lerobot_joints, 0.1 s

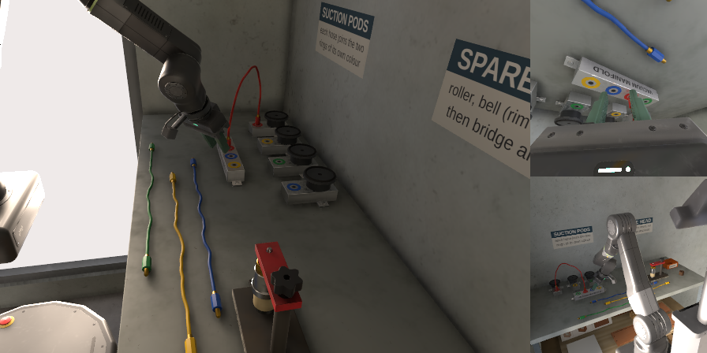R joints -5 38 89 35 31 -61, 615 57 76, 40 33 -85, -63 78 0, 35. Torso joints 464. Base. Camera 497 -794 483, 24 83 -50, 97 -25 6
{"j1.pos": -4.6, "j2.pos": 38.1, "j3.pos": 88.9, "j4.pos": 34.9, "j5.pos": 31.1, "j6.pos": -61.3, "grip.pos": 32, "t1.pos": 464.4, "forward.pos": 0.0, "left.pos": 0.0, "turn_left.pos": 0.0}

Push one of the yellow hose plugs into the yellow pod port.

{"j1.pos": -7.8, "j2.pos": 37.5, "j3.pos": 90.7, "j4.pos": 20.6, "j5.pos": 29.4, "j6.pos": -39.0, "grip.pos": 32, "t1.pos": 464.3, "forward.pos": 0.2, "left.pos": 0.0, "turn_left.pos": 0.0}
